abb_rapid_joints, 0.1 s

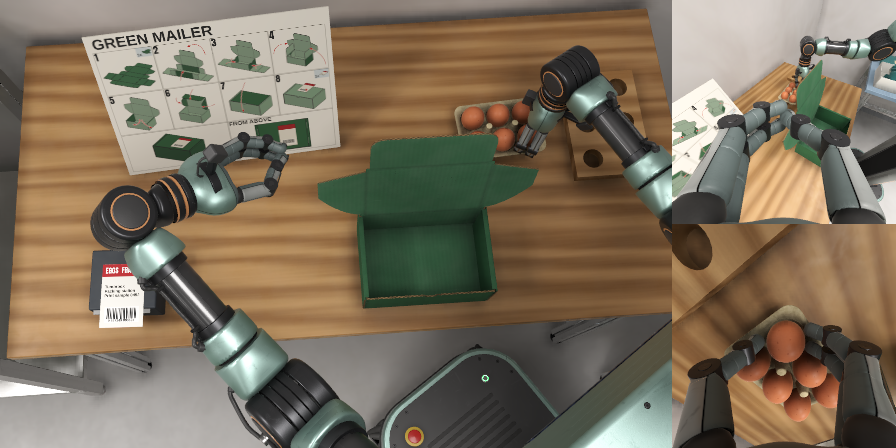R joints 12 19 78 18 -91 -120, 481 -369 52, 0 0 -100, -45 89 0, 44, tips 0 -31 145, 12 30 146, -12 32 147. L joints 47 10 64 78 -106 16, 614 112 393, -5 -91 -41, -100 6 0, 0, tips 0 4 145, 12 -5 146, -12 -4 146. Torso joints 850. Base. Camera 264 276 1322, 23 -18 -96, -61 -79 0
T_ROB_R: MoveAbsJ [12.3,18.7,78.4,18.5,-91.3,-120.4], vmax, fine, tool0;
T_ROB_R: g_MoveTo 44.5;
T_ROB_R: Set_thumb [0.0,-30.6,145.1];
T_ROB_R: Set_index [11.5,29.9,146.0];
T_ROB_R: Set_middle [-11.5,32.0,146.9];
T_ROB_L: MoveAbsJ [46.7,10.5,64.2,77.5,-105.6,16.3], vmax, fine, tool0;
T_ROB_L: g_MoveTo 0.0;
T_ROB_L: Set_thumb [0.0,4.0,144.7];
T_ROB_L: Set_index [11.5,-4.8,146.2];
T_ROB_L: Set_middle [-11.5,-4.4,146.1];
Set_torso [849.6];
Set_base [0.0,0.0,0.0];

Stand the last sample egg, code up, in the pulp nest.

T_ROB_R: MoveAbsJ [12.1,19.5,81.3,19.2,-93.8,-119.6], vmax, fine, tool0;
T_ROB_R: g_MoveTo 48.5;
T_ROB_R: Set_thumb [0.0,-32.3,145.2];
T_ROB_R: Set_index [11.5,34.8,146.6];
T_ROB_R: Set_middle [-11.5,31.6,146.9];
T_ROB_L: MoveAbsJ [46.6,10.5,64.3,77.6,-105.6,16.3], vmax, fine, tool0;
T_ROB_L: Set_thumb [0.0,2.6,144.3];
T_ROB_L: Set_index [11.5,-4.4,145.6];
T_ROB_L: Set_middle [-11.5,-2.6,145.3];
